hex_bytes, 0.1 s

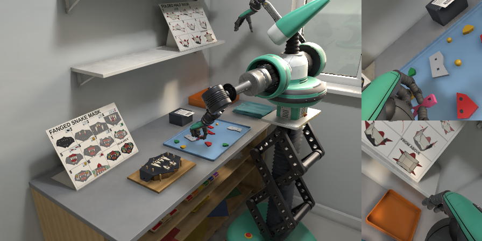R 405 258 2050, 0 100 0, -78 0 62, 96, tips 15 -12 123, 21 106 124, 4 106 125, -13 107 122, -28 104 102. L 87 769 1500, 1 100 1, 78 0 -63, 0, tips 18 -36 106, 20 -55 108, 6 -44 63, -10 -41 57, -22 -41 52. Base. Camera 827, -1 40 92, 100 2 0

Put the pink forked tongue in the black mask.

8008008008008008000008008008008008008008008008008008008008008008007927C97B07F78088E9FFD800800800800800800800800800800800800800800800800800800
